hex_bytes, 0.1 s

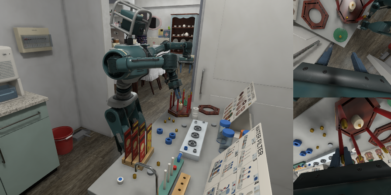R 240 454 1163, 31 91 -26, 65 0 76, 13. L 325 324 1414, 0 100 0, -98 0 21, 60. Base. Camera 1436, 0 37 93, 100 -1 0

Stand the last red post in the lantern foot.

81480082E800800800FFF800800800800800800738800800800
